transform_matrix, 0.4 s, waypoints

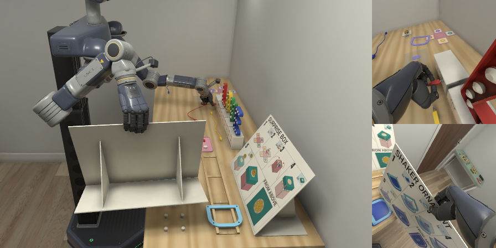R 265 -568 1222, -5 9 -99, 46 -88 -11, 0, tips 18 47 122, 21 59 126, 4 53 125, -12 49 120, -28 54 110. L 660 327 890, 46 -3 -89, 4 -100 6, 1, tips 16 -36 105, 18 -59 107, 6 -45 63, -10 -43 55, -22 -42 51. Base. Camera 347 -1366 1667, 7 88 -47, 100 -6 4
right matrix: 0.886 0.461 -0.051 0.265 0.464 -0.881 0.093 -0.568 -0.002 -0.107 -0.994 1.222; gripper: 0.000; thumb: 0.018 0.047 0.122; index: 0.021 0.059 0.126; middle: 0.004 0.053 0.125; ring: -0.012 0.049 0.120; little: -0.028 0.054 0.110
left matrix: 0.887 0.038 0.459 0.660 0.060 -0.998 -0.033 0.327 0.457 0.057 -0.888 0.890; gripper: 0.001; thumb: 0.016 -0.036 0.105; index: 0.018 -0.059 0.107; middle: 0.006 -0.045 0.063; ring: -0.010 -0.043 0.055; little: -0.022 -0.042 0.051
base: 0.000 0.000 0.000

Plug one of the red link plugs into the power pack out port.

right matrix: 0.886 0.461 -0.051 0.266 0.464 -0.881 0.093 -0.568 -0.002 -0.106 -0.994 1.222; thumb: 0.011 0.076 0.104; index: 0.019 0.031 0.112; middle: 0.005 0.043 0.119; ring: -0.011 0.045 0.118; little: -0.027 0.053 0.110
left matrix: 0.887 0.034 0.461 0.663 0.056 -0.998 -0.034 0.326 0.458 0.056 -0.887 0.892; gripper: 0.000; thumb: 0.021 -0.056 0.094; index: 0.023 -0.039 0.091; middle: 0.007 -0.045 0.063; ring: -0.010 -0.044 0.055; little: -0.021 -0.041 0.051
